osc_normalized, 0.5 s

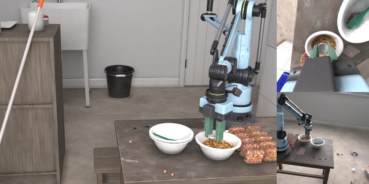R 173 256 84, -4 -3 -100, 58 -82 0, 32. Camera 564 1317 597, -12 -94 -32, -99 12 3

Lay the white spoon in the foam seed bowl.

[0.005, 0.004, -0.180, 0.024, -0.043, -0.002, 0.09]
